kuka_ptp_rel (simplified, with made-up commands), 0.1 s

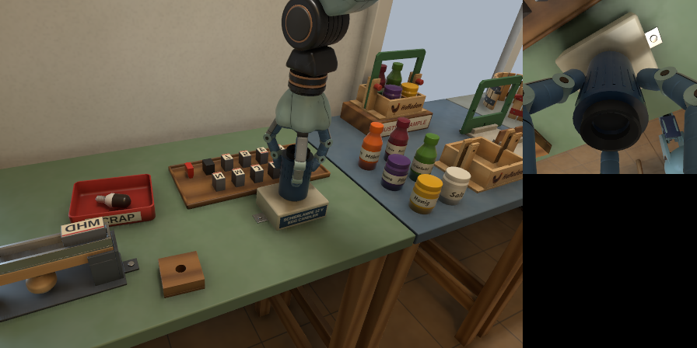R joints -33 39 94 -6 41 166, 440 295 99, 1 0 -100, -63 -78 0, 54, tips 0 -34 147, 31 18 147, -31 18 146. Torso joints 282. Base. Camera -115 437 453, 83 -12 -55, -10 -99 6

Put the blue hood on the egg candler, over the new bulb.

PTP_REL {A1 0.01, A2 0.03, A3 -0.01, A4 0.07, A5 0.00, A6 -11.00}
GRIP(66.1)
SET_thumb({thumb_x 0.0, thumb_y -3.4, thumb_z 0.0})
SET_index({index_x 1.0, index_y 0.3, index_z 0.0})
